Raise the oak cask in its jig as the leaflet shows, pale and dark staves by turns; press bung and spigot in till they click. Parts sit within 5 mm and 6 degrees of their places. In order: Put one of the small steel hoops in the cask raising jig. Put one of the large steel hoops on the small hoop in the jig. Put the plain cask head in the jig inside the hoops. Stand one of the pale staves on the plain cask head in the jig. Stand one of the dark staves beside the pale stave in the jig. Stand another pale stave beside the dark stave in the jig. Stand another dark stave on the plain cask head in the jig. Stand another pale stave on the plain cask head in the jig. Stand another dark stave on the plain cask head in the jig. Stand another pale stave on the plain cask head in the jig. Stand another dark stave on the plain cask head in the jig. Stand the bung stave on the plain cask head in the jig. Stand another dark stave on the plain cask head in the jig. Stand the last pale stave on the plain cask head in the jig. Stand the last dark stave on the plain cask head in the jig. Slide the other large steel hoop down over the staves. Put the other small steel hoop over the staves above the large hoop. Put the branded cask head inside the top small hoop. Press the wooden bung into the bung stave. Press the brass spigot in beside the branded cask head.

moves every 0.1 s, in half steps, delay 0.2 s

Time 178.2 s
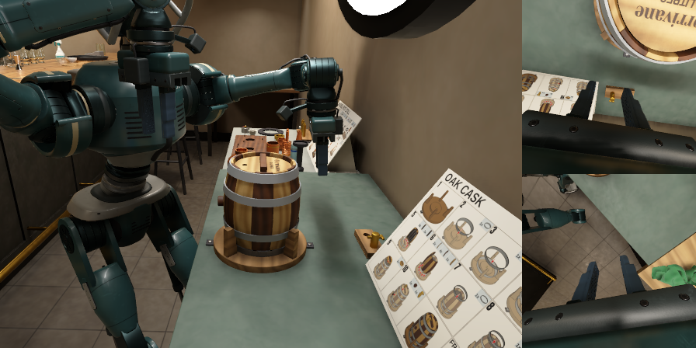C520 R458539399501600501587500450034e392508370 L542574449508600498505501600040e532527525

L596584519500496506500
L596584517500496506500
L592582516500496506500
L580572514500498504500
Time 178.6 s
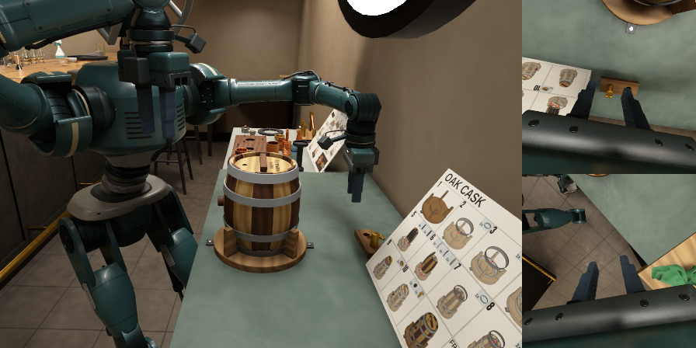C520 R458539399501600500587500450034e392508370 L564592454503600499502500600040e534537524

L562556510500498502500
L534530504
L510508498
L500498496500500500500
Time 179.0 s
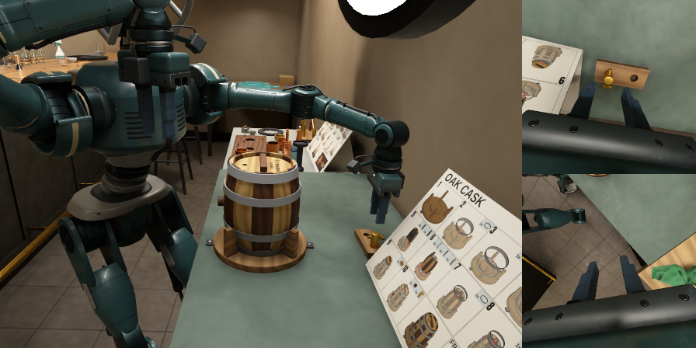C520 R458539399501600500587500450034e392508370 L578605457500600500500500600040e533544517

hold
hold
hold
hold
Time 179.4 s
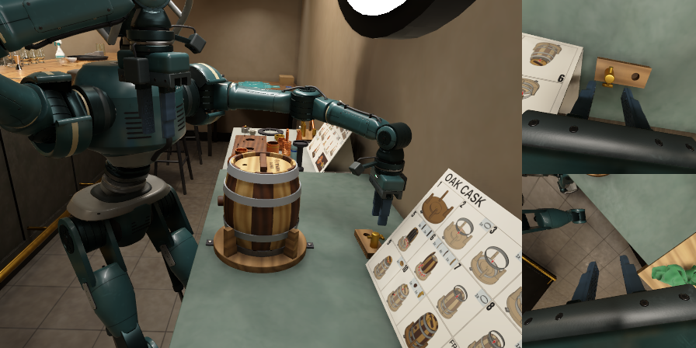C520 R458539399501600500587500450034e392508370 L578604457500600500500500600040e533544517

L500526500500498500500e498504500
L500552500500496500500
L502558500500496500500
L500548500
L500544502500498500500
